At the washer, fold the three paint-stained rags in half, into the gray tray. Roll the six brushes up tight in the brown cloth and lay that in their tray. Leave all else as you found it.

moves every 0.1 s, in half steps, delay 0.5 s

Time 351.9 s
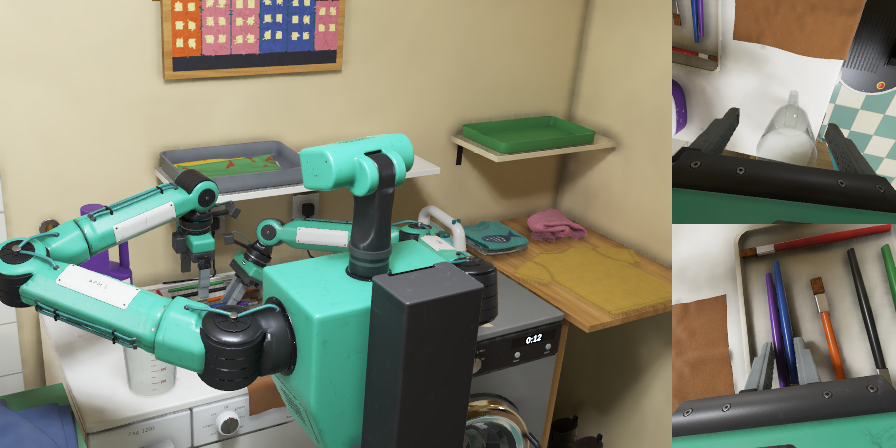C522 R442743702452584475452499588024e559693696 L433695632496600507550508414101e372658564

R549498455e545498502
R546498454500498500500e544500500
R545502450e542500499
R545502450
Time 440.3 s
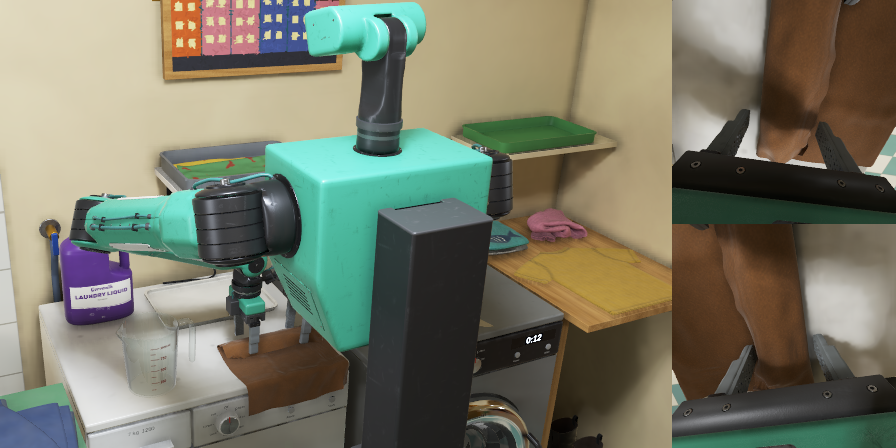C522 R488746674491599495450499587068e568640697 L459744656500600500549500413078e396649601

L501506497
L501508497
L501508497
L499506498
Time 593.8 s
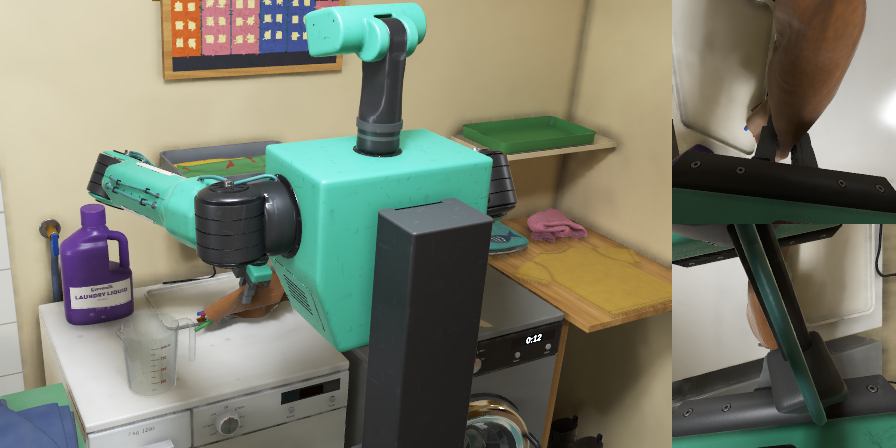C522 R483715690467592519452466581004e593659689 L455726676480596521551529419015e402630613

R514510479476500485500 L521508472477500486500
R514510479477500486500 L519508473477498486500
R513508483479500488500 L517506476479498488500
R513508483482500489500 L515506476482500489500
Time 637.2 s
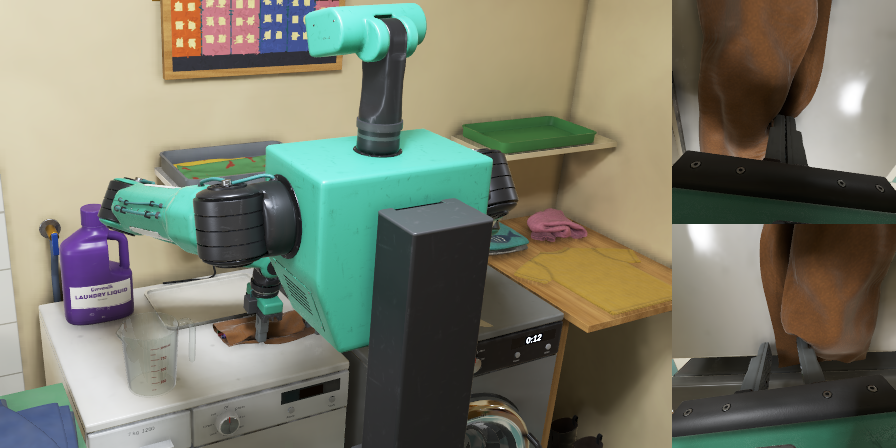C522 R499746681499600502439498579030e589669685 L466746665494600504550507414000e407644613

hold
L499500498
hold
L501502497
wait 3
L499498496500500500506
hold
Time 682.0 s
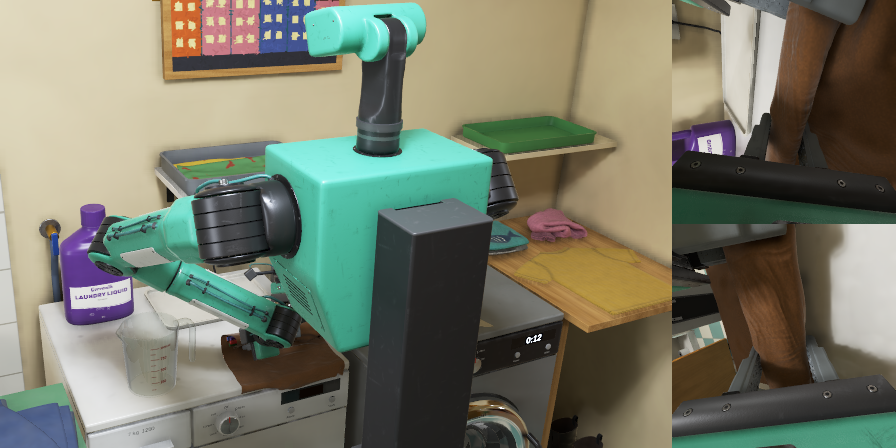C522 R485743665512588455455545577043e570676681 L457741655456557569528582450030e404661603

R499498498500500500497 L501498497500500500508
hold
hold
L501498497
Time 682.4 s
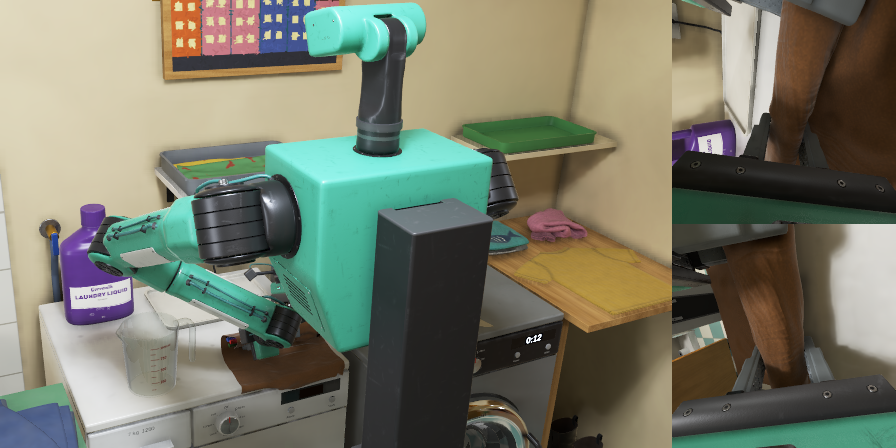C522 R485743665512588455455546577042e570676681 L457741655456557569528582450030e404661603

R501498497
R501498497500500500497
R501498497500500500496
R499496498 L499498498
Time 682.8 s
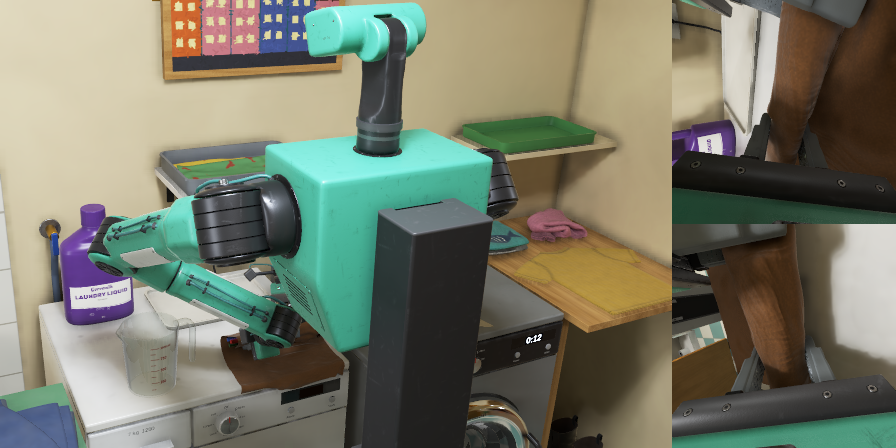C522 R485743665512588455455546577043e570676681 L457741655456557569529582450029e404661603

hold
hold
hold
hold
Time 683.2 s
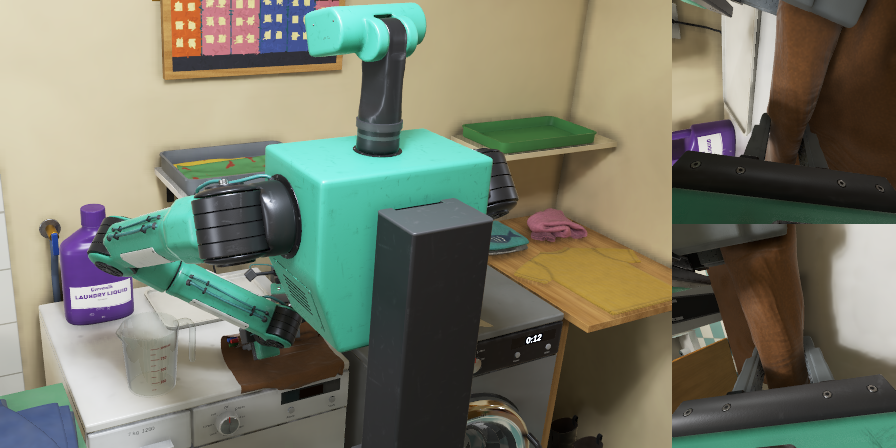C522 R485743664512588454455546577041e570676681 L457740655456557569529582451030e404661603

hold
hold
hold
hold
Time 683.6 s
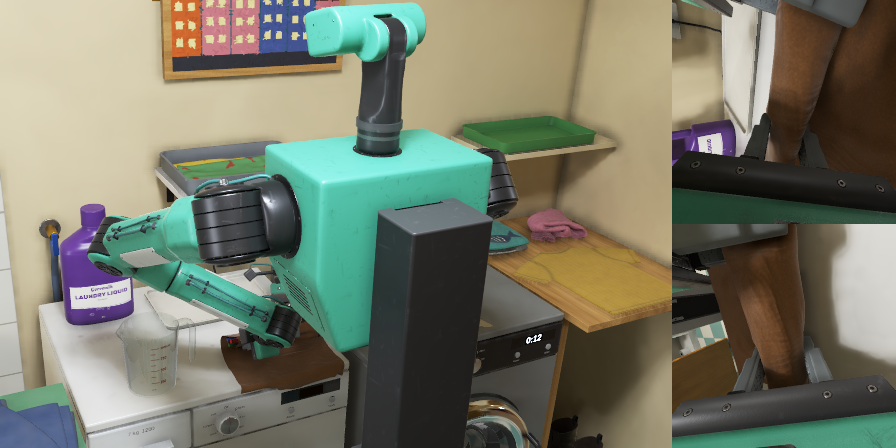C522 R485743664512588454455546577041e570676681 L457740655456557569529582451030e404661603

hold
hold
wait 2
R499496498
R499494498
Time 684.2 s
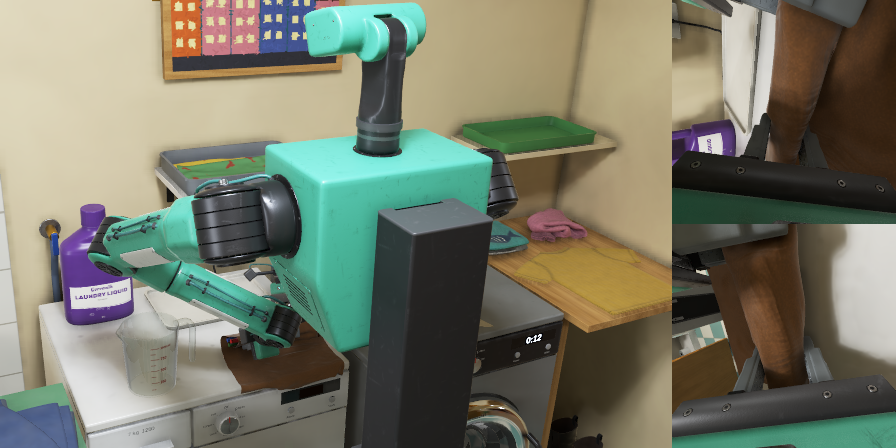C522 R485743664512588454455546577040e570676681 L457740655456557569529582451030e404661603

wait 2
R499498498503500501500 L502500499500502500510
L502500499500502500504
R502498499500500500497 L501498497498500501504
R502498499500502500496 L499496498
L499494498500500500506
R501498497500500500497 L499494498
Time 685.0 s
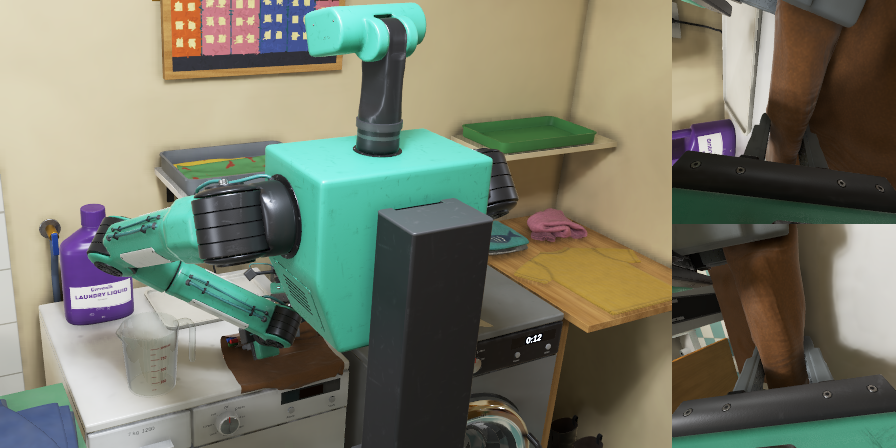C522 R485742664512588454456546577040e570676681 L457740655456557569529582451030e404661603

L501494497501500502506
R499498498503500501497 L501494497497500499500
R499498498508500504500 L503496495492500496507
R500500500515500508500 L504496492487500492500
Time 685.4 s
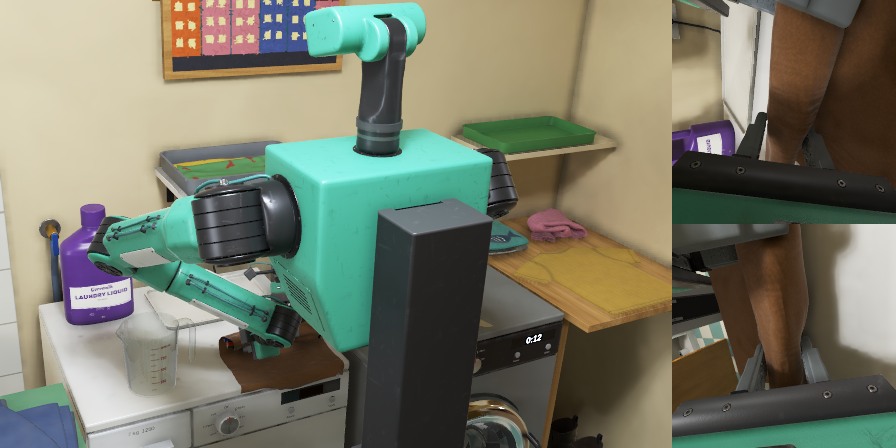C522 R485742665512589455456545578036e570676681 L457740655456558569529582450040e404661603

R498500501521500512500 L506496487480500490500
R499500503523500514500 L505496488477500486500
R499500503523500514500 L504498492477500486503e482474497
R499500503524500515500 L501500496477500486500
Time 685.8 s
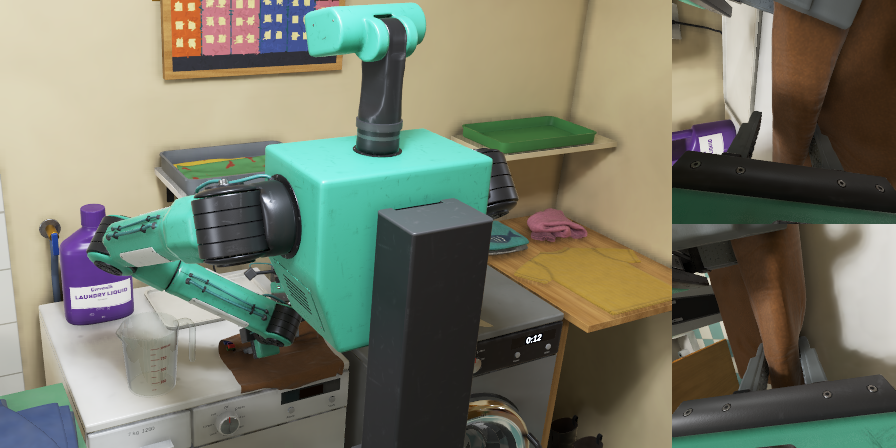C522 R485742665511589456456545578032e570676681 L458740655457558569529581450052e403660603

R497498503524500515500 L501500497477500486500
R499498503523500514500 L499502498475500487500
R498498501523500514500 L501502497475500487500
R499498503525500513500 L499500498477500486500
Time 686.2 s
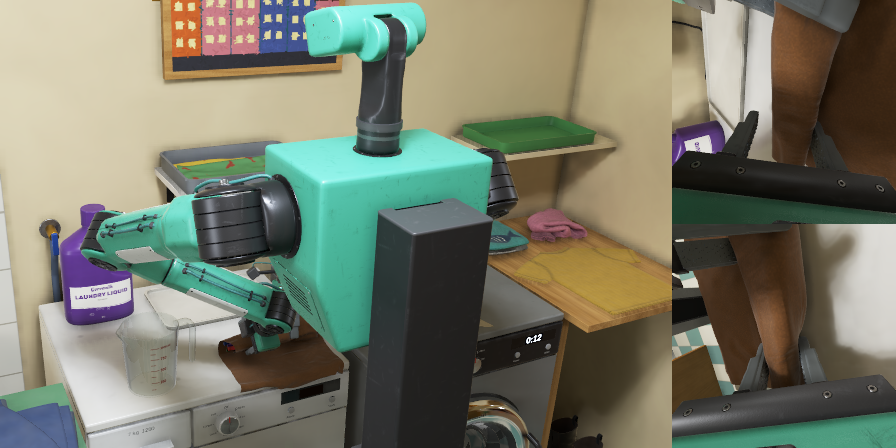C522 R485743665504595468453530583032e574675682 L458739653461570560535572439059e400657602

R499498503525500513497 L501498497477500486500
R497498503524500515496 L501500496477500486500e492478502
R499498503524500515508 L501500496477500486500
R499498503523500514497 L501500496475500487500
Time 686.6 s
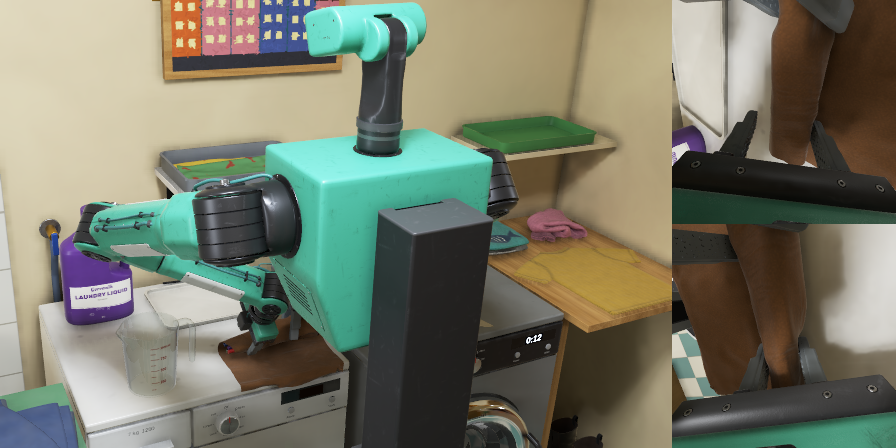C522 R484743666494599485451510586032e579675682 L459740653469583547541556428062e397652601

R499498503523500514500 L501500496475500487500
R497496503525500513500 L501500497477500486500
R499496503525500513500 L501502496477500486500
R499496503523500514500 L503502495476500485500
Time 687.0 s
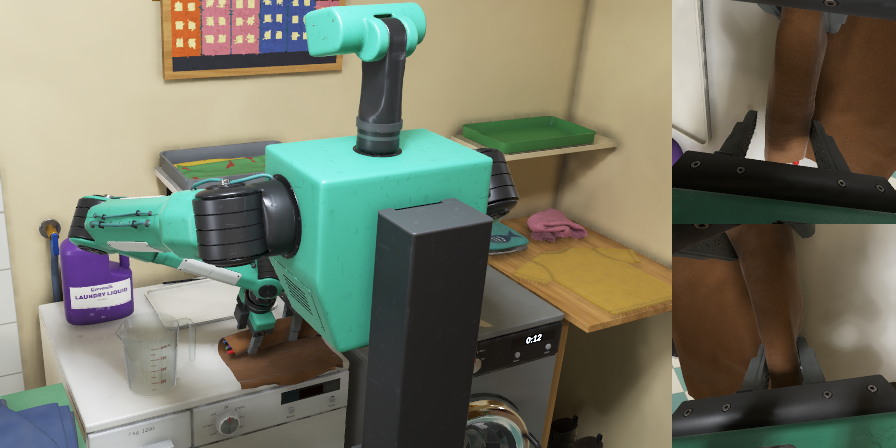C522 R484743667484599503451489586029e583676681 L459740653478592531546538420062e396648601

R499496503523500514500e510508493 L503502497476500485500
R499496503526500515500 L503504495477500486500
R499496503526500515500 L503502495477500486500
R498496501523500514500 L501502496477500486500
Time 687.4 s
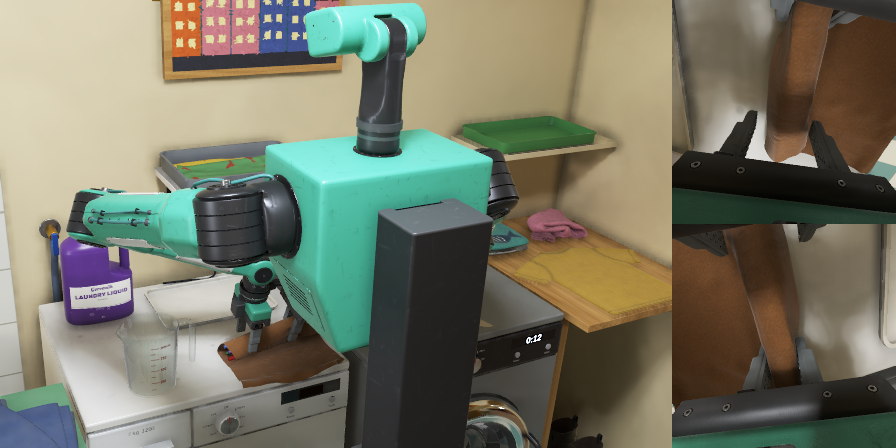C522 R483743668474595520453470583027e586678680 L459740652488598514549518415062e395646601

R498494501523500514500 L501502496477500486497
R498494501523500514500 L502502493475500487496
R499496503524502515500 L502502493475500487497
R499496503526502515500 L504502492477500486500e516512512
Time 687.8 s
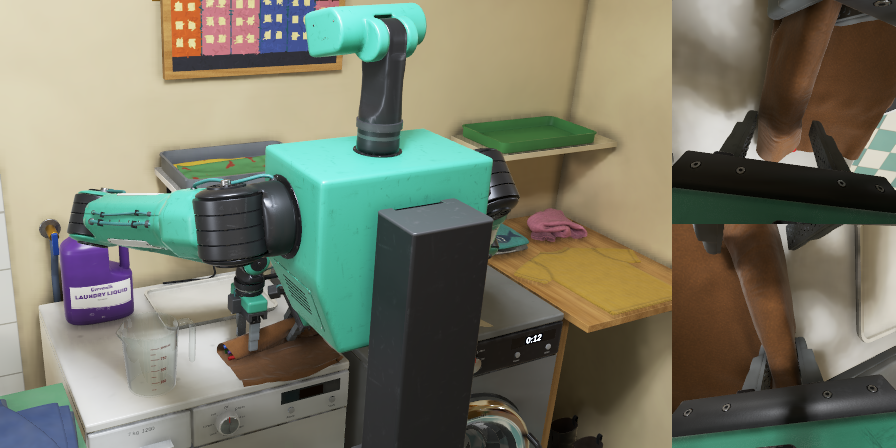C522 R483742669465586536457451575027e589680678 L459741652499600496550498413062e395646601

R499494503526500515500 L505506490477500486500
R499494503521500512500e501510491 L505510488478502490500
R499496503516502510500 L503512489482502491500
R497496503510502505500 L504516486487500494500
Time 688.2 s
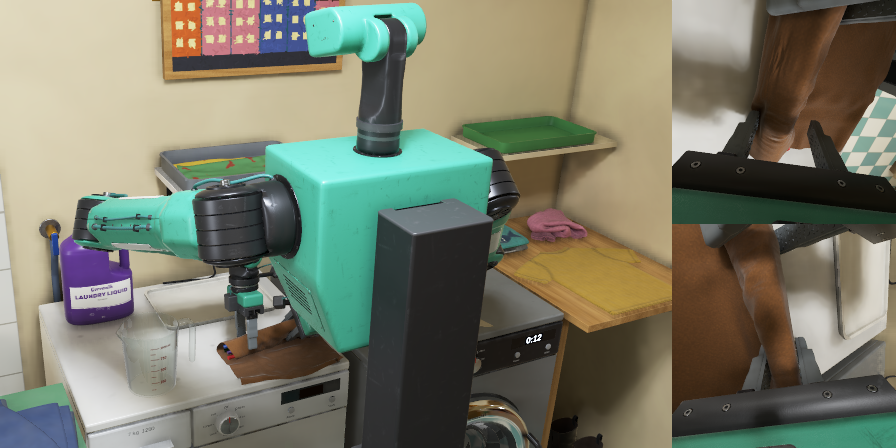C522 R482741670457575550462434565027e591683674 L460742651509597479549477416058e397649602

hold
L504518486
hold
hold
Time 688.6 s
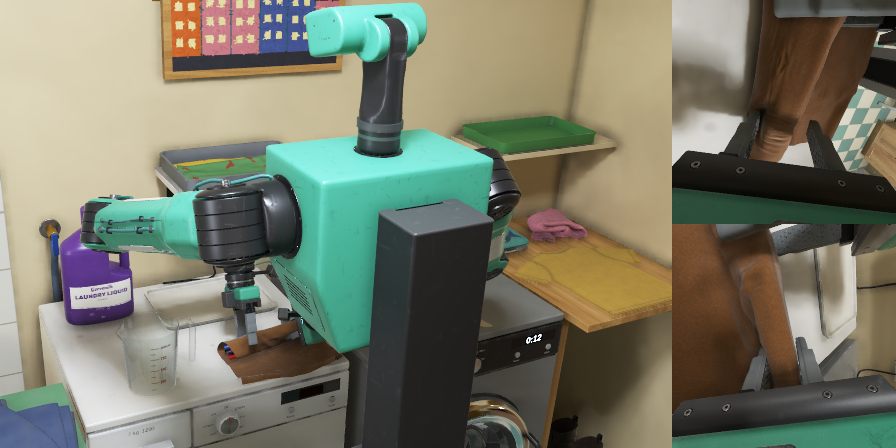C522 R482741670450561562469421553028e593687671 L460741651517592464545460420056e400651604

hold
hold
hold
hold
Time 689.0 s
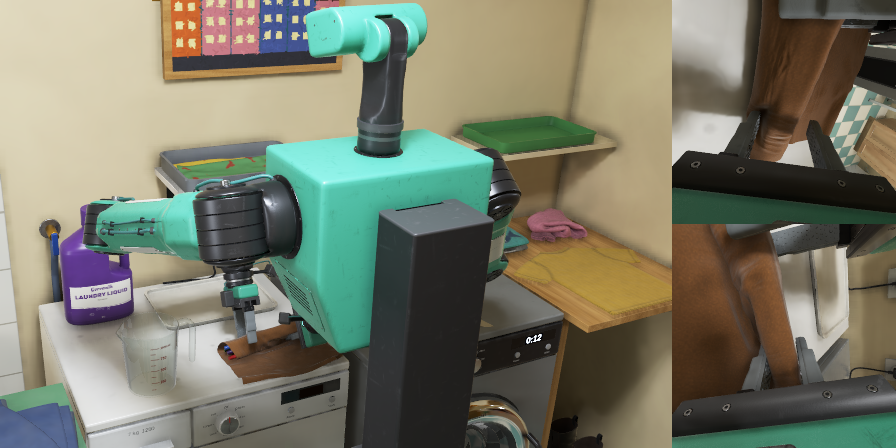C522 R482741670449558564471418550028e593687670 L460740651520590461545457422055e400652604

L504514486
L503512489
L501508491
L501506491
L500502494
L501500496
L501498496
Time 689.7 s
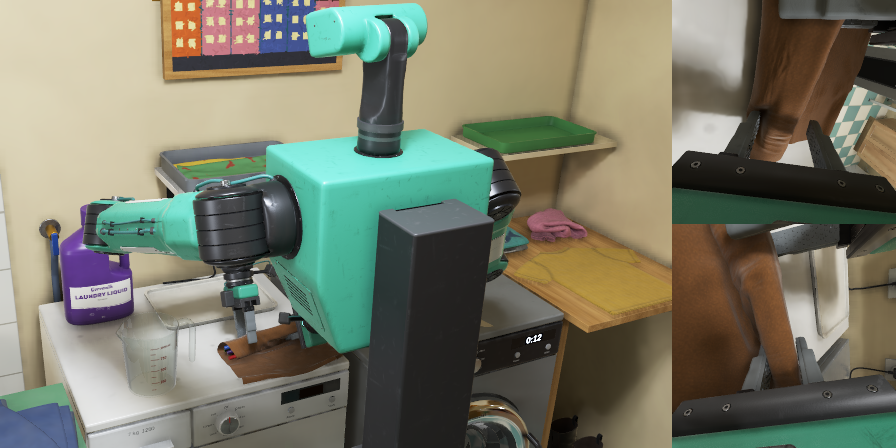C522 R482741670449558564471419550028e592687670 L460740651519590461545457422056e400652604

L501494497
hold
R501498497501500502500
hold
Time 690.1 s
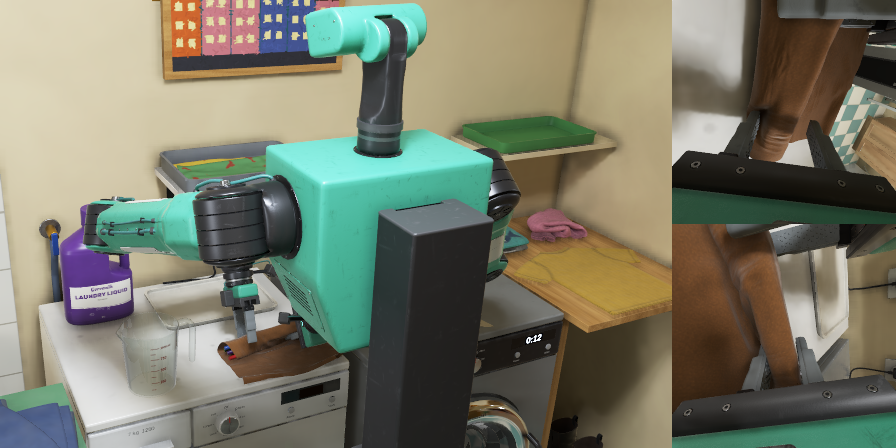C522 R482741670449557564471418550028e592687670 L460740651520590460544456422056e400652604

hold
L497496499505500503503
L496494501510500505511
L497492503516500510500
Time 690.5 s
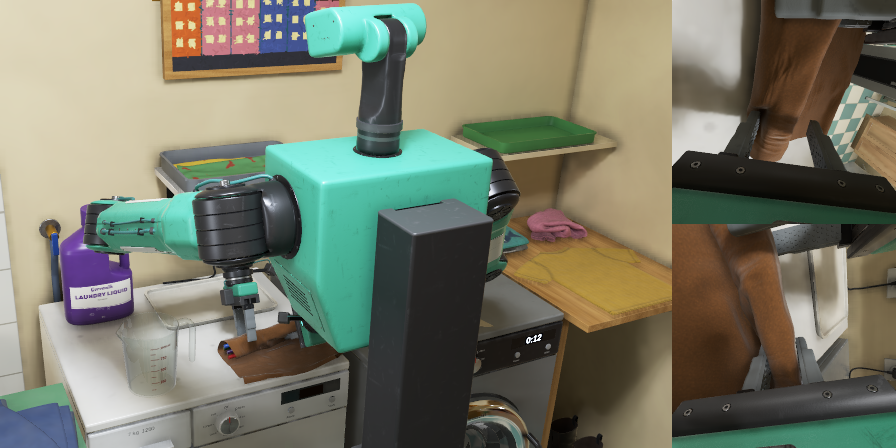C522 R482740670449557564471418550028e592687671 L460739651520589459544455423056e400651605

R500500500 L497492503521500512500
L496494501523500514500
R501502497 L498500501523500512504
R501502497 L502504499523500512500e493484498
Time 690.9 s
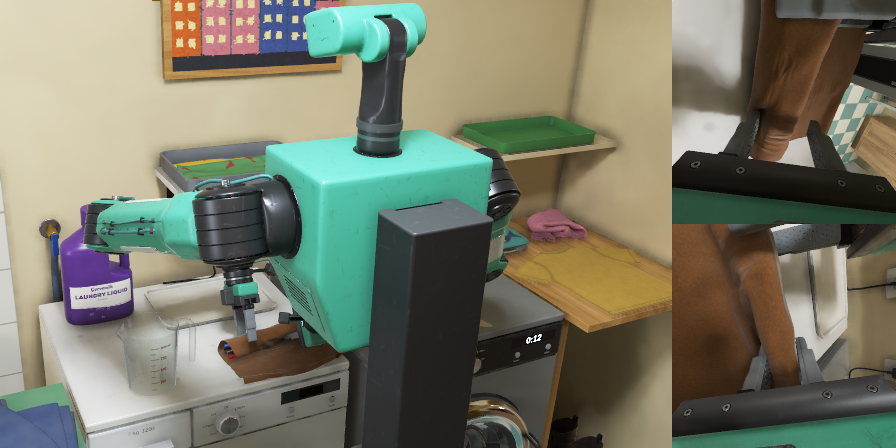C522 R482740670449557564471418549027e593687670 L460739651519590460545456422059e400651604

R501504497 L501506497521500512500
R499502498 L501506497521500512500
R499502498 L499508496520500510500
R499500498 L499510498515500508500
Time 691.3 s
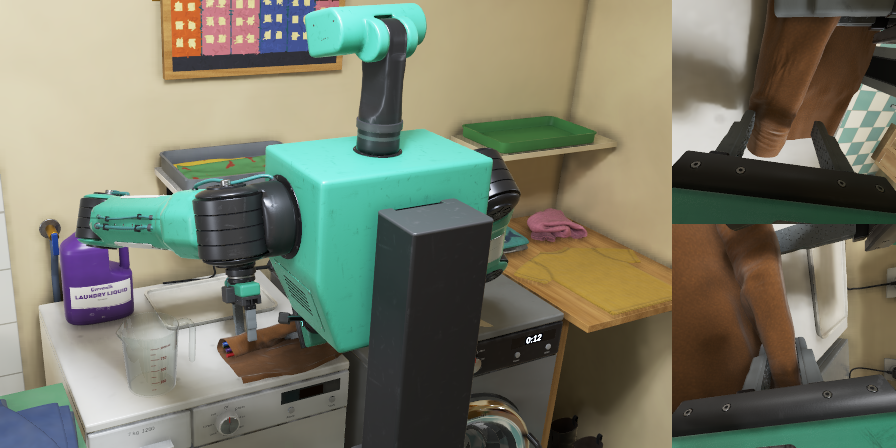C522 R482741671449557564471418550027e593687670 L459738652511596473548471417067e397648603

L501512497511500507500
L501512497
L501508497505500503500
hold
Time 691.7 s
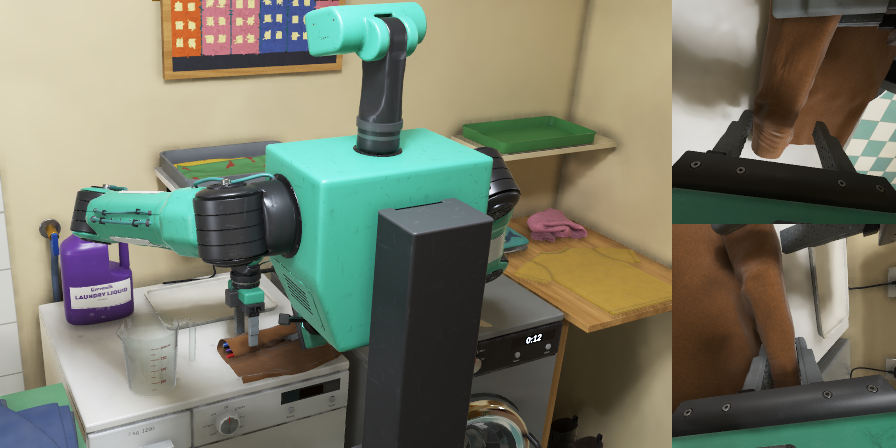C522 R482741671449557564471418550027e593687670 L459739652503599489549489414071e396645602

hold
hold
L499500498
L498502501
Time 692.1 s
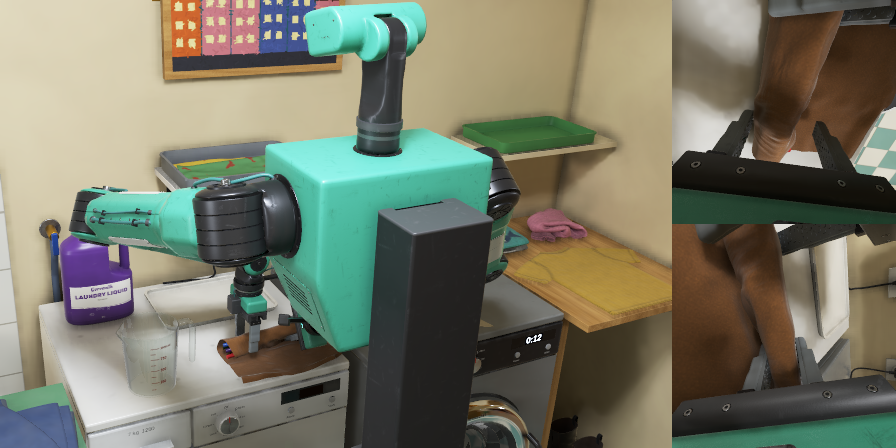C522 R482742671449557564471418550027e593688670 L459742652498600497550499413071e396646602

L499504503500500500497
L497504505
L497506505
L497508503
L500508500
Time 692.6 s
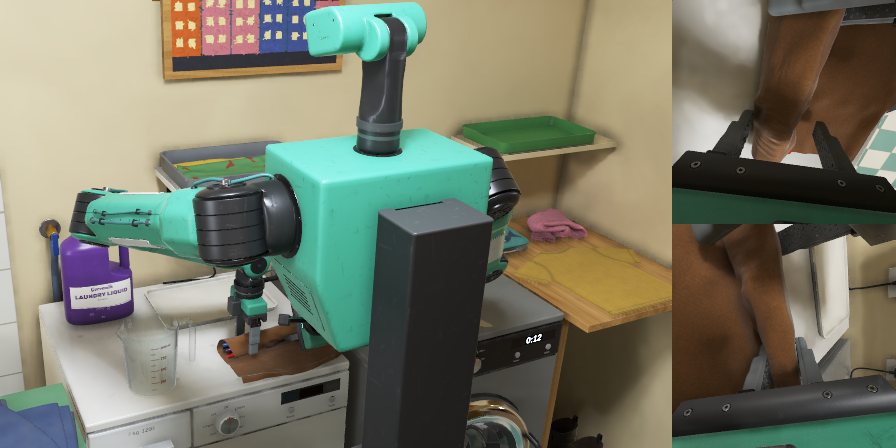C522 R482742671449557564471418550027e593688670 L459743652497600499550500413071e396646602

L499508498
L499508498
L499508498
hold
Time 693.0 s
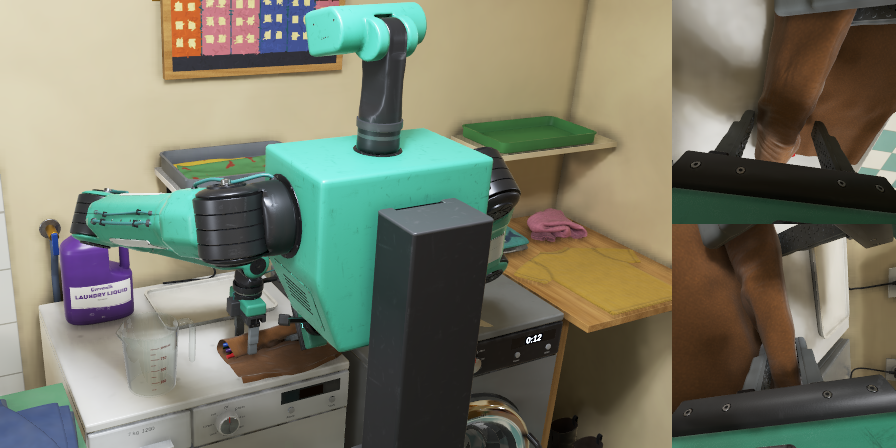C522 R482742671449557564471418550027e593688670 L458744654497600498550500413068e396647602

hold
hold
L499498498500500500497
L499498498500500500496
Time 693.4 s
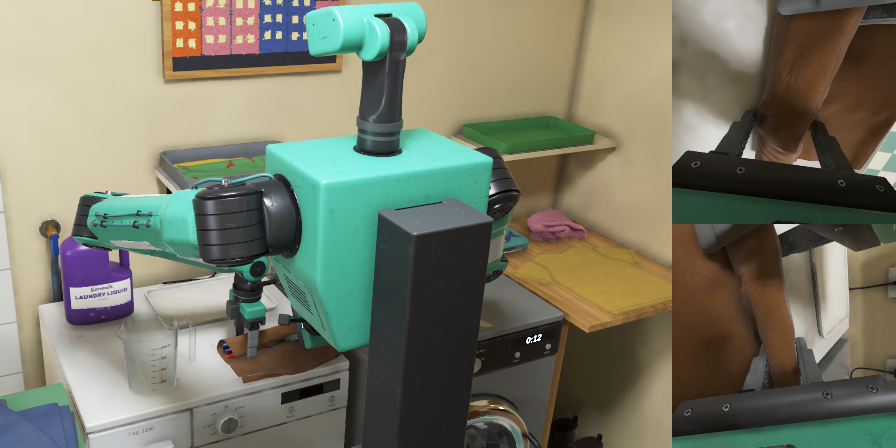C522 R482742671449557564471418550027e593688670 L458746654497600498550500413068e397648602

L499498498500500500497
hold
L502498499500500500497
hold
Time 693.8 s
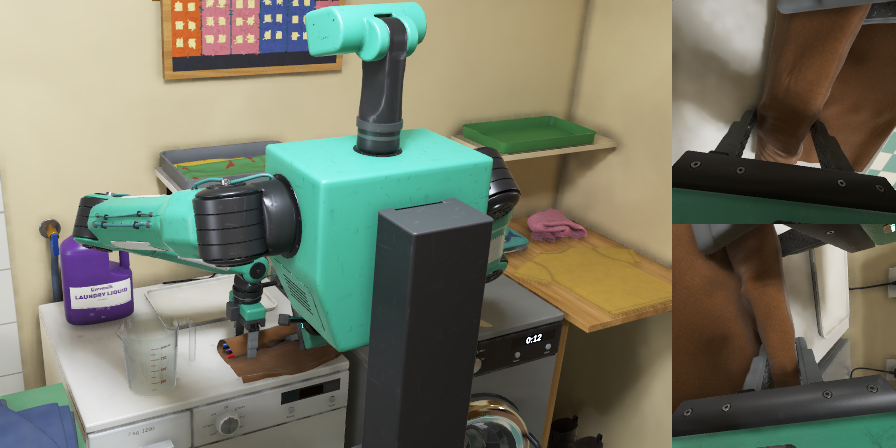C522 R482742671449557564471418550027e593688670 L458747654497600498550500413068e397649602

L501500497500500500497
hold
L499498498500500500497
hold
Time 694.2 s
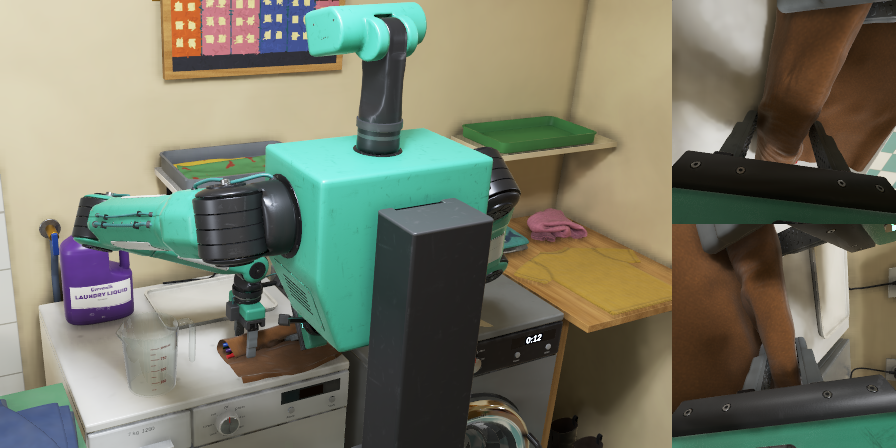C522 R482742671449557564471418550027e593688670 L458747654497600498550500413062e397648602

L498498501500500500497
hold
L500498500500500500497
L500498500
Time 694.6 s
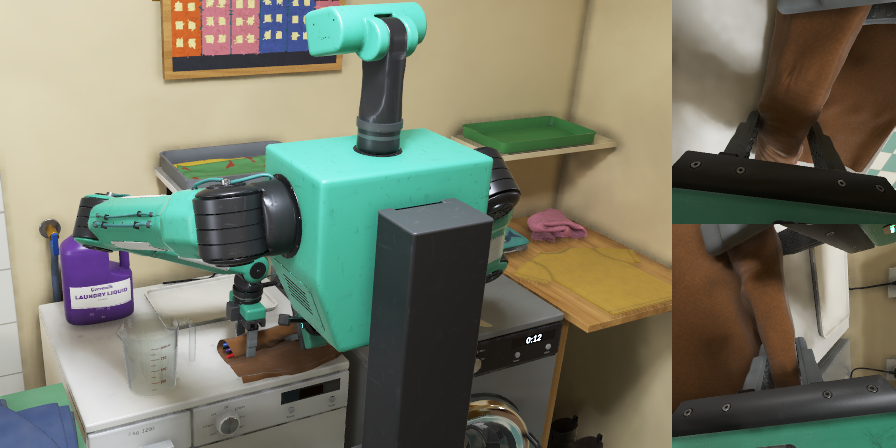C522 R482742671449557564471418550027e593688670 L458747654497600498550500413056e397649602

L499498503503500501497
hold
L500498500500500500497
L500498500
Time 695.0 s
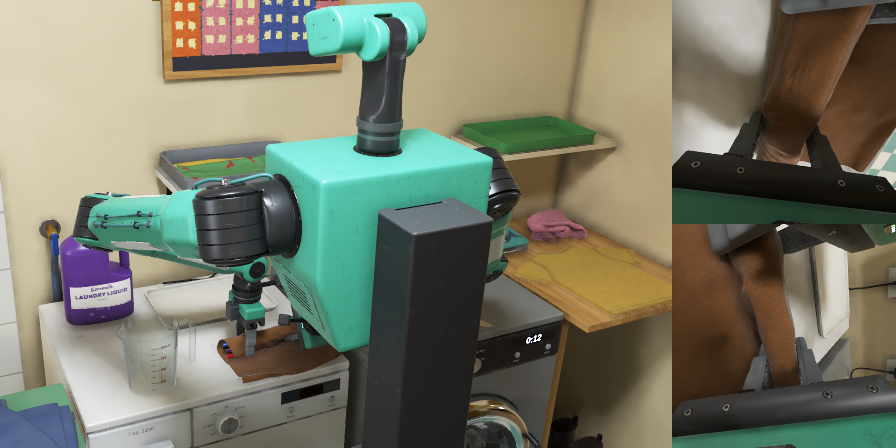C522 R482742671449557564471418550027e593688670 L458747654497600498550500413050e397649602

hold
L500498500500500500497
hold
hold
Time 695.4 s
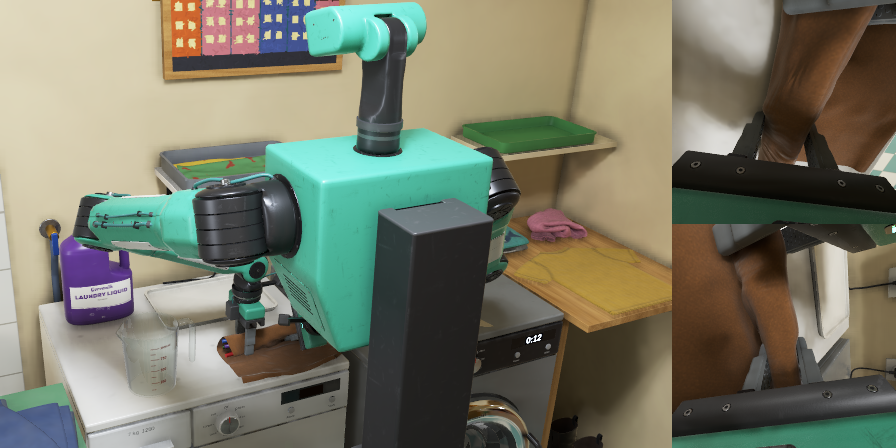C522 R482742671449557564471418550027e593688670 L458747655497600499550501413045e397648602

L499500498500500500497
hold
L503500495
L503498495500498500497
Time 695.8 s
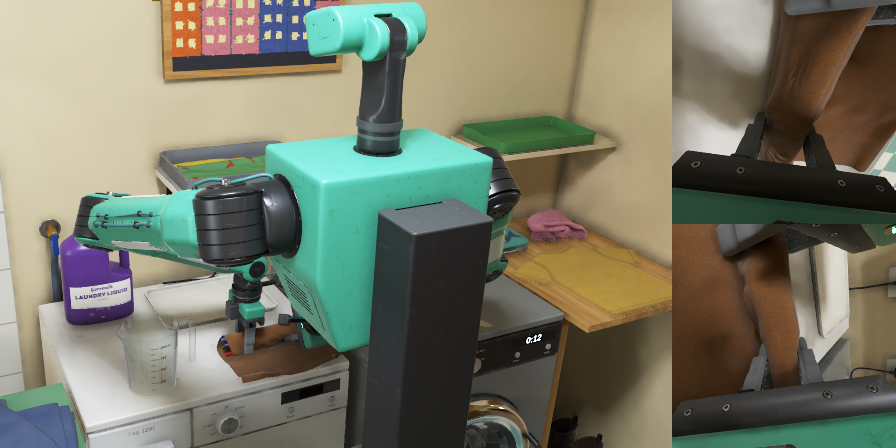C522 R482742671449557564471418550028e593688670 L458747655497600498549500413041e397648602

hold
L501498497500500500497
hold
hold
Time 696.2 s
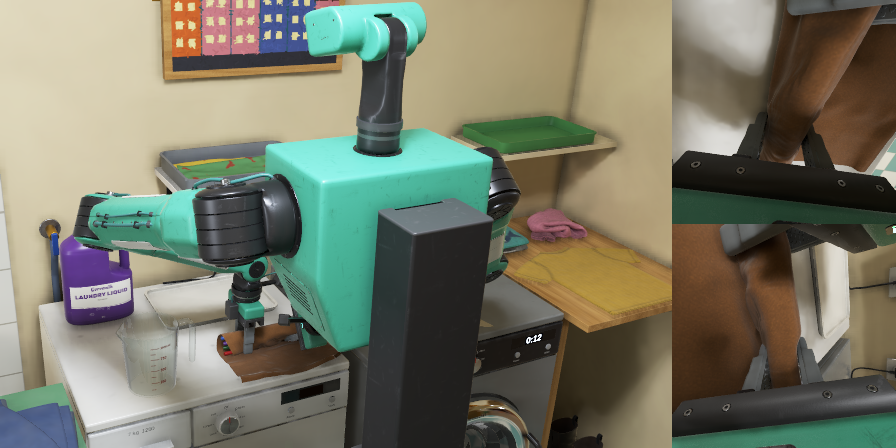C522 R482742671449557564472418550027e593688670 L457747655497600499549500413039e397648602

hold
hold
L501500497500500500497
L501500497500500500508
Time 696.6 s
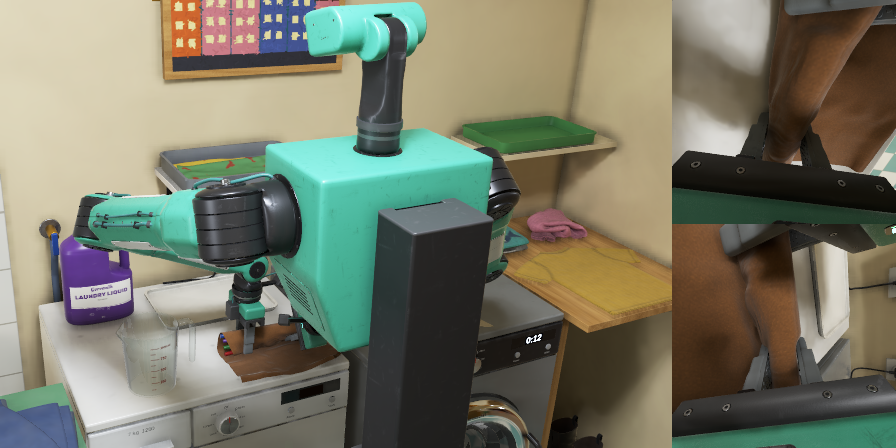C522 R482742671449557564471418550027e593688670 L458747655497600499550500413034e397648602

L501500497500500500508
hold
hold
L499500498
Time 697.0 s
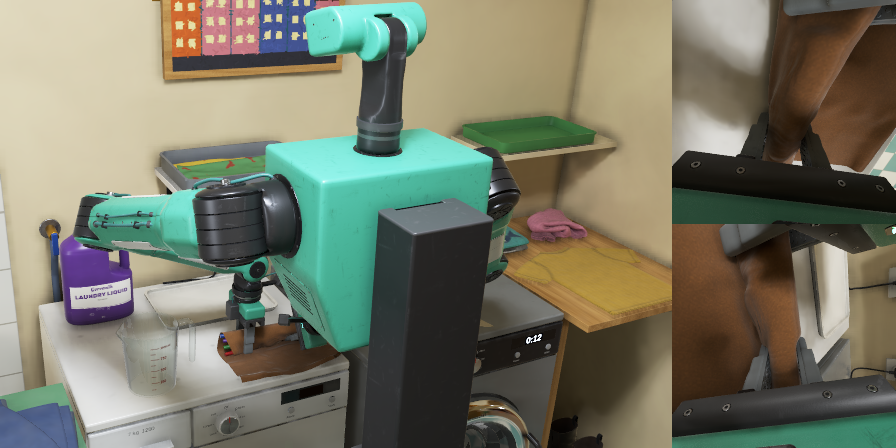C522 R482742671449557564471418550027e593688670 L458747655497600498549500413034e397648602

hold
hold
hold
hold
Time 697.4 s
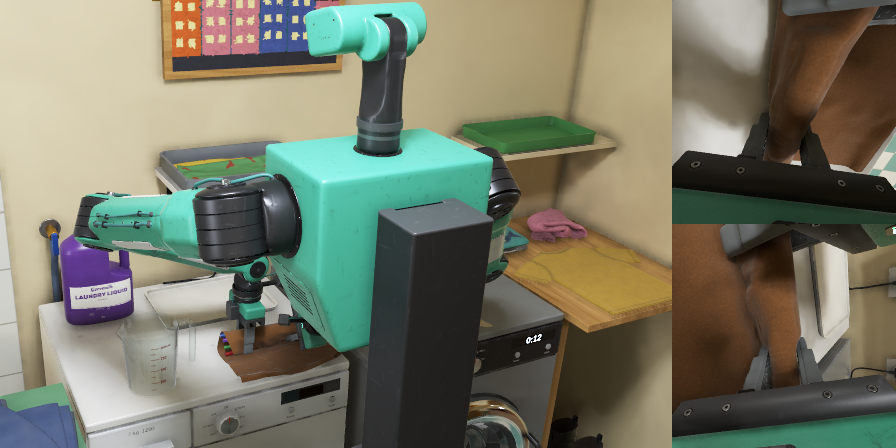C522 R482742671449557564471418550027e593688670 L458747655496600498549500413033e397648603

hold
hold
hold
hold
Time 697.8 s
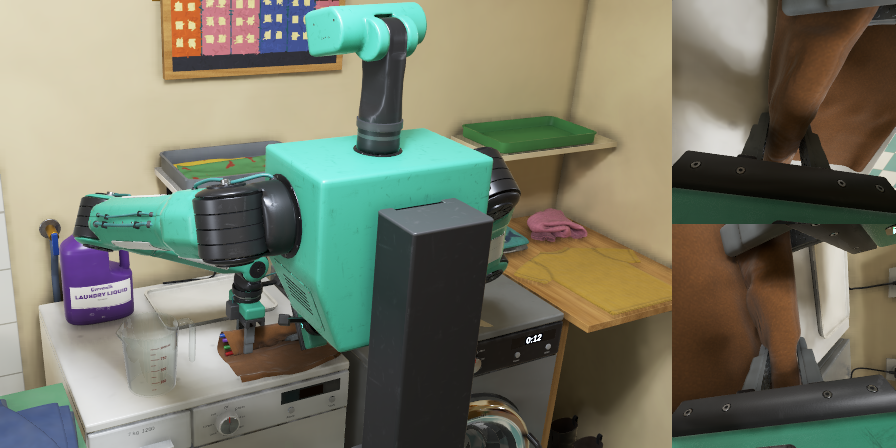C522 R482742671449557564471418550027e593688670 L458747655497600498549500413033e397648602

hold
hold
hold
hold
hold
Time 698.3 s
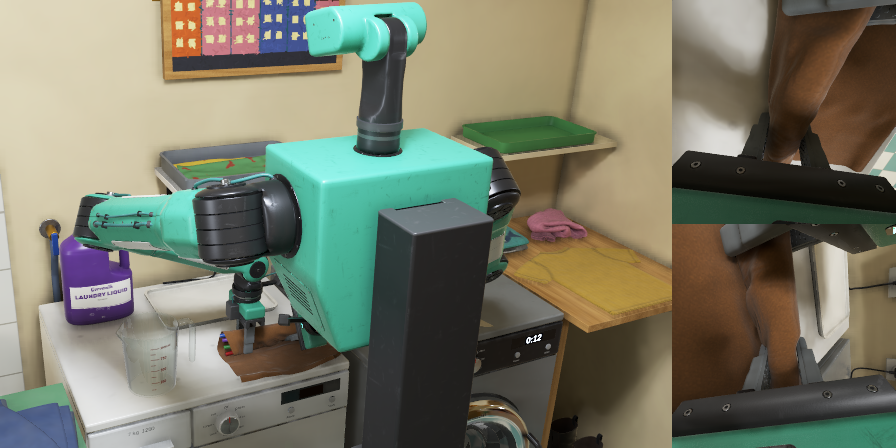C522 R482742671449557564472418550027e593688670 L458747655497600498549500413033e397648602

R501496496500500500506
R503494495500500500514
R504490492 L501498497500500500497
R507492489500500500510 L501498497
R507488489497500499500 L499498498500500500497
R508492487495500497509
R506488487492500496500
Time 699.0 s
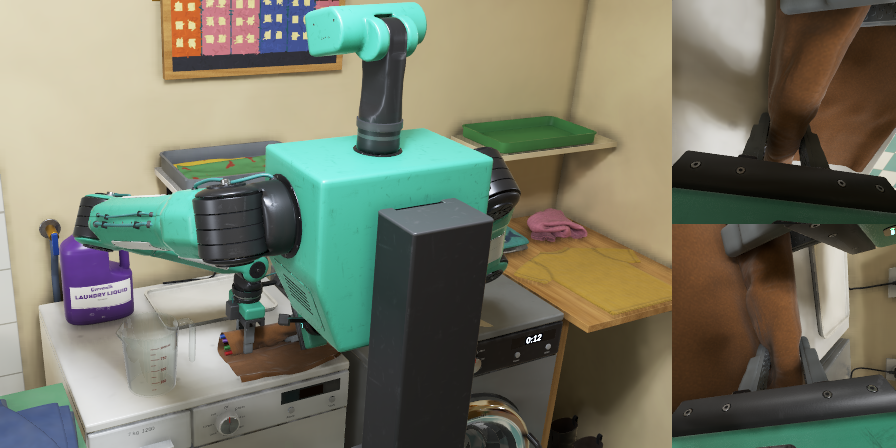C522 R482741670449557565472418550040e593688670 L458747655497600498549500413031e397648602

R506492486489500493505
R505492488484500490500
R502494493479500488503
R499496498474500485500
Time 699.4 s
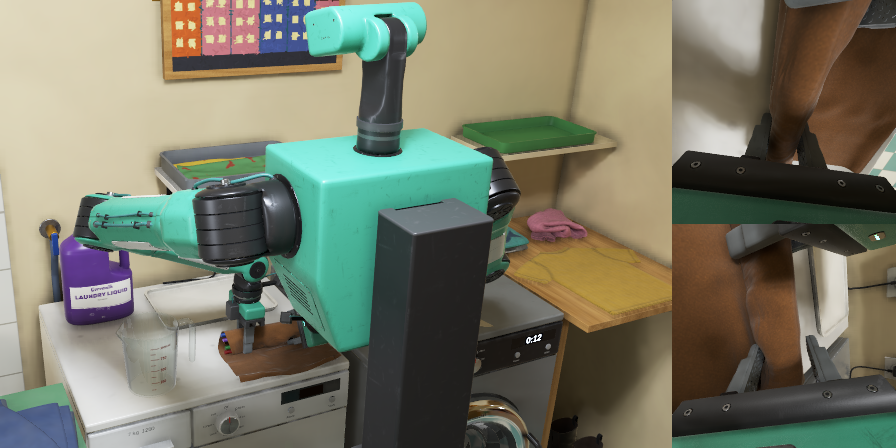C522 R483739669449558564471419550059e593687670 L458747655497600498549500413028e397649602

R498496501472500484503
R500496500472500484500e483474526
R500496500472500484500
R500498500472500484500
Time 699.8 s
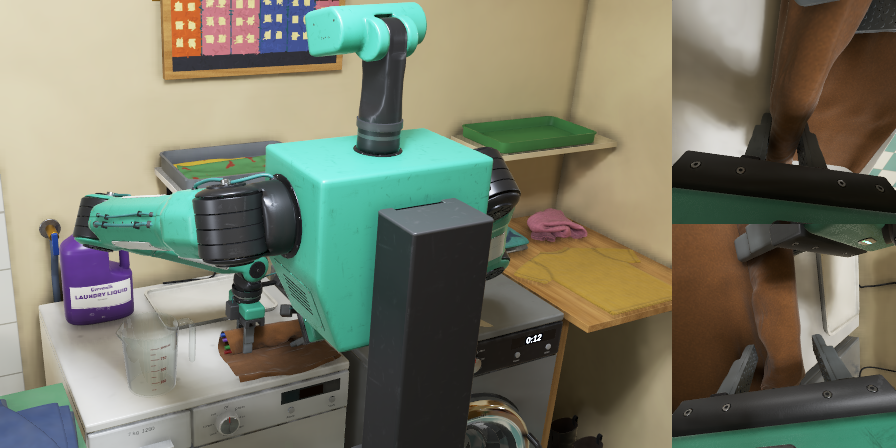C522 R484738666453567558467426558068e594686671 L458747655497600498549500413028e397649602

R497500499472500484500
R498504501472500484500
R498506501472500484503
R498506501472500484500
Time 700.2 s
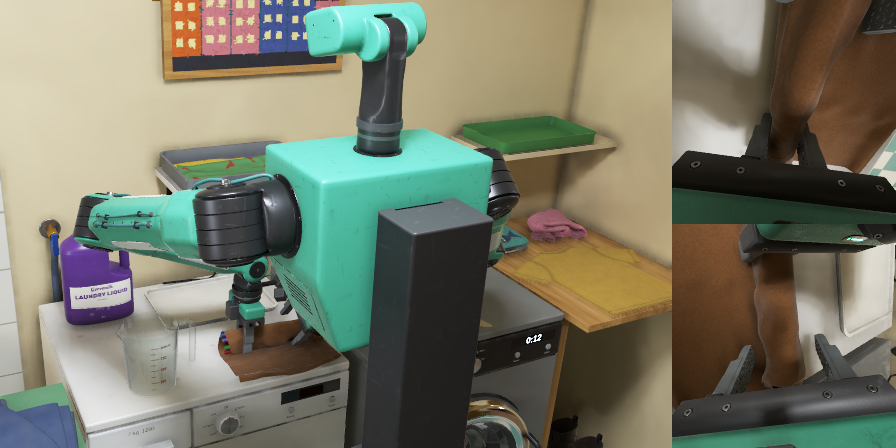C522 R484738667461582543459443572071e591682676 L458747655497600498549500413028e397649602

R498506501472500484500
R499506503472500484500
R500506500474498483500
R500502500479498488500
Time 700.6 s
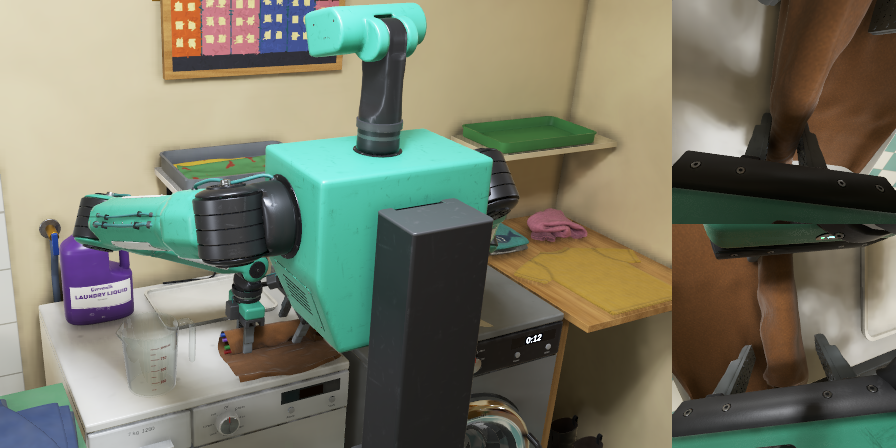C522 R484738667472593524454465581071e588678679 L458747655497600498549500413028e397649602

R500500500485500492500
R499500498492502494500
hold
R501498497500500500500
